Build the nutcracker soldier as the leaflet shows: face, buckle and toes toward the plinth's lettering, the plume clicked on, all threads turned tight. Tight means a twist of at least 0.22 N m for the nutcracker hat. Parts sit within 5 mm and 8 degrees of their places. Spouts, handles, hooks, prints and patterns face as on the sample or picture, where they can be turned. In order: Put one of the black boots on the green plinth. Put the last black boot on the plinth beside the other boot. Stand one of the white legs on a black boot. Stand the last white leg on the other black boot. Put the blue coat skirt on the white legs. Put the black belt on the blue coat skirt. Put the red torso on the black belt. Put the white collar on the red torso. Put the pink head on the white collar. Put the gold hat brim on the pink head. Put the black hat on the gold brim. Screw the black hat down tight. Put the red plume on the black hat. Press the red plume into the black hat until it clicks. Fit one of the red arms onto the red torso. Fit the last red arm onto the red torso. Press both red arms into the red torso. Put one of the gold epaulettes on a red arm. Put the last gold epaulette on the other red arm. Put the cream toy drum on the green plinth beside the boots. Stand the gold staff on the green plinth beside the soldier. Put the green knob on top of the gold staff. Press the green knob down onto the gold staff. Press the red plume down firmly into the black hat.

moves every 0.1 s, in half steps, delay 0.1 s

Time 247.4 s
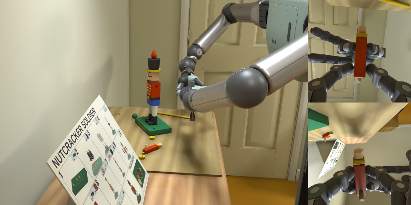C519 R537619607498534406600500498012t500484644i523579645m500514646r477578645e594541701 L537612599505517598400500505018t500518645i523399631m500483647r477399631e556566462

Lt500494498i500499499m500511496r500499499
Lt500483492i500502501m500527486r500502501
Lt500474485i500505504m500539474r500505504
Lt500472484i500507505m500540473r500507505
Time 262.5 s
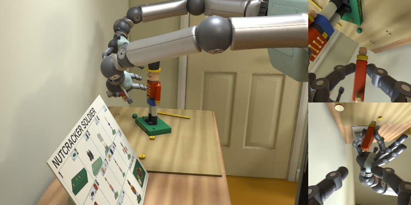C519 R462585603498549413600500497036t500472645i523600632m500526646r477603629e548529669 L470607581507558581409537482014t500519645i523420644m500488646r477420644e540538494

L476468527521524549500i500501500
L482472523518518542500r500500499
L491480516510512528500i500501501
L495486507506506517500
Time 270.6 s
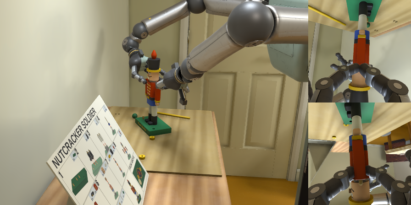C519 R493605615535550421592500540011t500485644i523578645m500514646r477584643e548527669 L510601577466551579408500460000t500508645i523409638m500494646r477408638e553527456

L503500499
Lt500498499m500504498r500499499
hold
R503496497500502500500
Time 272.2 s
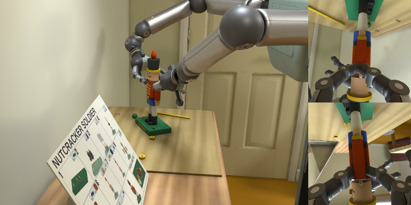C519 R494604612531551420594498535011t500485644i523578645m500514646r477584643e550527672 L508604583466551579408500460000t500508644i523410639m500494646r477407637e550530461

R509498484500500500500 L499498508t500483490i500501500m500528482r500497498
R509498482 L498498510t500475484i500504502m500538470r500500499
R509498482 Lt500477485i500507504m500537471r500503502
R509498484 L500498511t500479487i500507504m500535474r500506504
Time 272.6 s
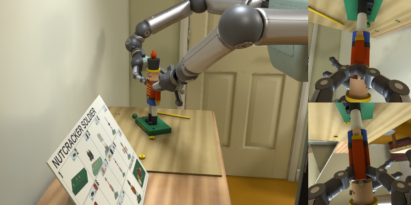C519 R494604610531551420594497535011t500486644i523578645m500514646r477584643e550527673 L507604584465551579408499460000t500505641i523412639m500494645r477406637e549529462

R508498486 Lt500507504i500500501m500496502r500501501
L501496509t500505504i500482488m500500502r500489491
Lt500504503
Lt500502503m500503501
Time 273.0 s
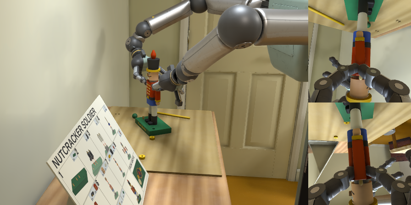C519 R495604610531551420594498534011t500485644i523578645m500514646r477584643e551527673 L507605584465551579408500460000t500506642i523407637m500493646r477404635e549529463

Lt500501502
Rt500517492m500471485r500503498 L500498506t500500502
R506498491t500504499m500492498r500501500 L500498504t500493497i500502501m500518491r500503502
R504498495t500499500m500500501 L502500501t500482490i500505504m500533478r500506505
R501498496m500501500 Lt500475484i500506505m500543467r500506505
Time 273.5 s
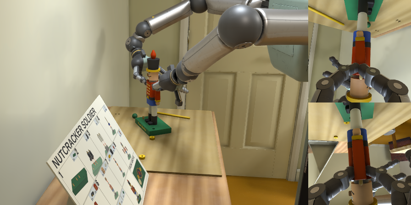C519 R495604610531551420594497535012t500485644i523578645m500514646r477584643e550527673 L507604584465551579408500460000t500506644i523398630m500493647r477398629e549529463

R502498501t500499499 L503500499i500506505r500506505
R500498511t500499500m500500499r500499501 Li500506505m500541468r500506505
R499496519t500496500i500504498m500503499r500503498 Li500507505r500507505
R498494525 Li500507504r500507504
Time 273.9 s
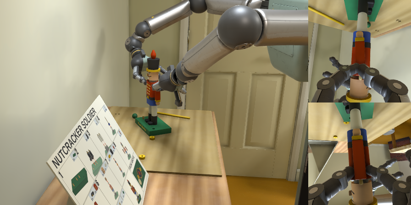C519 R494604611531551420594497535016t500483644i523578645m500517647r477585643e550527672 L507605584466551579408500460000t500505643i523405635m500495647r477405635e549530463

R499496523t500504499i500523486m500490497r500517487 Li500507504r500507504
R500498515t500517494i500517490m500472488r500515489 Li500507504r500507504
R501498507t500498501i500513491m500502501 Li500507504r500507504
Rt500498502i500508493m500507503r500509492 Li500507504r500507504
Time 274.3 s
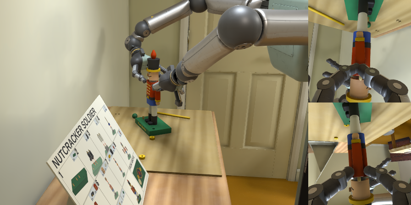C519 R494604616531551420594498535007t500484643i523595636m500509643r477593637e550526672 L507605584466551579408500460000t500505643i523413640m500495647r477413640e549530463

Rt500497503m500509506r500507494 Lt500478485i500507503m500539469r500507504
Rt500502501m500500502 Lt500484489i500507503m500532477r500507503
R503498497 Lt500490493i500507503m500524485r500507503
R504498495t500505500m500495500 Lt500496497i500507503m500515492r500507503
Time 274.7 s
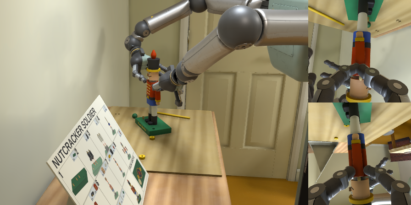C519 R493604617531551420594498535012t500484645i523602630m500513647r477600632e550526672 L507605584466551579408500460000t500505642i523421645m500495647r477421645e549530463

R505498493m500495500 L503498499t500502500i500507503m500504498r500507503
R506498491t500504500m500495500 L502498501t500503500i500501500m500501499r500501500
R506498490t500504500m500495500 L501498503t500503500i500491496r500492496
R506498490t500504500m500496500 L500498506t500496498i500486493m500511494r500486493
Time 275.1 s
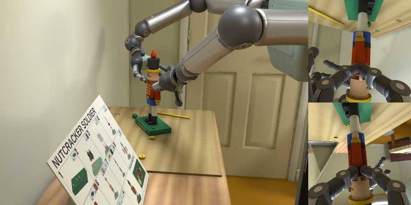C519 R494604616531551420594498535002t500489645i523602629m500508647r477602630e550526673 L507605584466551579408500460000t500508643i523428648m500495646r477428648e549530463

R506498490t500505498i500500501m500491496 L499498508t500487494m500522487
R508500486t500515492i500497503m500475485r500498502 L498496510t500479489i500495498m500533477r500495498
R507500481t500524485i500494505m500462472r500495505 L497496514502500501500t500477487i500502501m500536473r500501501
R508500480t500527483i500494505m500459468r500492507 L496496516t500476486i500505503m500538471r500505503
